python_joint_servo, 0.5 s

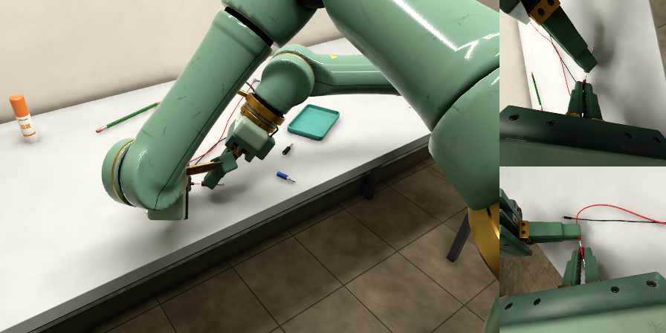R joints 79 -14 -76 56 -127 64 -4, 542 240 36, 12 62 -77, 78 -55 -32, 8. L joints 121 -14 139 110 96 94 100, 559 284 34, 58 -47 -67, -56 38 -74, 4. Torso joints 232. Camera 74 494 460, 65 -46 -60, -56 -83 2
right.servo_j([1.387, -0.236, -1.322, 0.972, -2.213, 1.113, -0.064])
right.gripper.move(0.008)
left.servo_j([2.109, -0.239, 2.431, 1.924, 1.667, 1.636, 1.737])
left.gripper.move(0.004)
torso.move(0.232)

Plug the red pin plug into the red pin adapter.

right.gripper.move(0.000)
left.servo_j([2.116, -0.254, 2.438, 1.946, 1.676, 1.639, 1.728])
left.gripper.move(0.000)
